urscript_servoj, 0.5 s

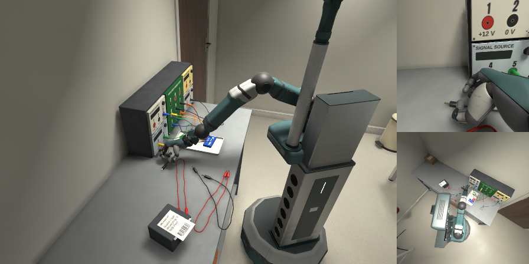R joints -86 55 82 -13 59, 82 759 32, -48 52 -71, 74 67 0, 12, tips 17 28 106, 18 66 108, 6 44 74. Torso joints 620. Base. Camera -839 797 857, 79 -18 -58, -22 -98 0
servoj([-1.4932, 0.9667, 1.4312, -0.2245, 1.0290])
rq_move(224)
set_thumb([0.017, 0.028, 0.106])
set_index([0.018, 0.066, 0.108])
set_middle([0.006, 0.044, 0.074])
set_torso([0.620])
set_base([0.000, 0.000, 0.0000])

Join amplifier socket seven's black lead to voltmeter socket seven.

servoj([-1.5029, 1.0499, 1.3711, -0.2481, 1.0310])
rq_move(223)
set_index([0.017, 0.066, 0.108])
set_base([0.000, 0.000, 0.0002])
